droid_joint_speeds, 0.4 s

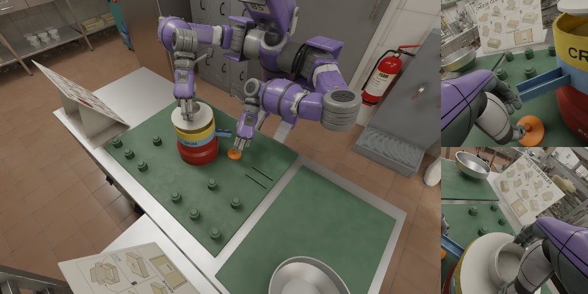R joints 137 40 -85 105 86 -70 35, 531 -47 1090, 0 0 -100, 82 57 1, 67, tips 15 6 125, 24 88 126, 6 88 125, -10 43 56. L joints 131 39 -105 138 52 -99 137, 453 104 940, 18 -15 -97, -82 -57 -7, 26, tips 15 -27 124, 24 -67 125, 7 -67 125, -10 -40 66. Torso joints 377. Base. Camera 892 434 1585, -46 -44 -77, -66 75 -4

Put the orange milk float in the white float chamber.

[0.00, -0.04, -0.03, -0.01, -0.02, 0.02, 0.03, 0.46, 0.000, 0.000, 0.000, 0.000, 0.000, 0.000, 0.000, 0.000, 0.000, 0.000, 0.000, 0.000, -0.09, -0.06, -0.05, -0.06, -0.10, 0.02, 0.03, 0.73, 0.000, 0.000, 0.000, 0.000, 0.000, 0.000, 0.000, 0.000, 0.000, 0.000, 0.000, 0.000, 0.000, 0.000, 0.000, 0.000]
